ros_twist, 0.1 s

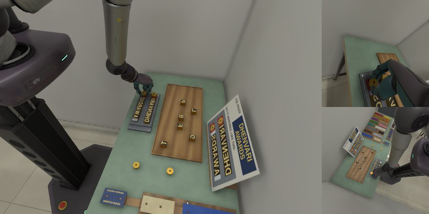R 330 295 51, 0 0 -100, 66 75 0, 17, tips 11 29 124, 24 60 125, 6 62 125, -10 42 57, -21 40 51. Base. Camera 546 -294 610, -14 67 -73, 98 22 1

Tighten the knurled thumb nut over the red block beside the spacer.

twist: {linear: {x: 0.000, y: 0.000, z: 0.000}, angular: {x: 0.00, y: -0.02, z: -0.25}}
gripper: {position: 0.002}
thumb: {thumb_x: 0.000, thumb_y: 0.000, thumb_z: 0.000}
index: {index_x: 0.000, index_y: 0.000, index_z: 0.000}
middle: {middle_x: 0.000, middle_y: 0.000, middle_z: 0.000}
ring: {ring_x: 0.000, ring_y: 0.000, ring_z: 0.000}
little: {little_x: 0.000, little_y: 0.000, little_z: 0.000}
cmd_vel: {linear: {x: 0.000, y: 0.000}, angular: {z: 0.00}}
